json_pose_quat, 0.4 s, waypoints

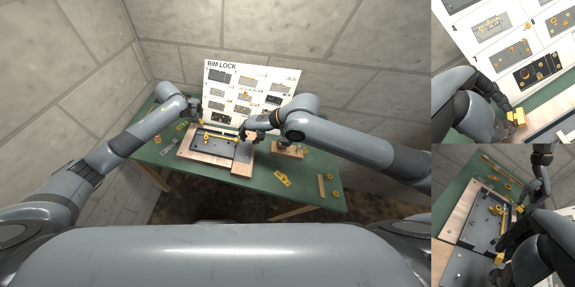R 444 -139 984, 1 1 -100, 50 87 1, 24, tips 17 26 124, 25 67 125, 6 67 124, -13 40 67. L 606 78 934, -12 -16 -98, -95 32 7, 3, tips 17 -33 123, 25 -59 125, 6 -45 63, -14 -43 56. Base. Camera 120 -1 1452, 55 -1 -84, -1 -100 0
{"right": {"position": [0.444, -0.139, 0.984], "rotation": [0.005, 0.257, 0.966, 0.005], "gripper": 0.024, "thumb": [0.017, 0.026, 0.124], "index": [0.025, 0.067, 0.125], "middle": [0.006, 0.067, 0.124], "ring": [-0.013, 0.040, 0.067]}, "left": {"position": [0.606, 0.078, 0.934], "rotation": [0.096, 0.582, -0.807, 0.028], "gripper": 0.003, "thumb": [0.017, -0.033, 0.123], "index": [0.025, -0.059, 0.125], "middle": [0.006, -0.045, 0.063], "ring": [-0.014, -0.043, 0.056]}, "base": [0.000, 0.000, 0.000]}

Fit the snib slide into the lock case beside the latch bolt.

{"right": {"gripper": 0.025, "middle": [0.006, 0.067, 0.125]}, "left": {"position": [0.588, 0.028, 0.942], "rotation": [0.105, 0.405, -0.908, 0.008], "gripper": 0.000, "thumb": [0.022, -0.048, 0.119], "index": [0.024, -0.044, 0.119]}}
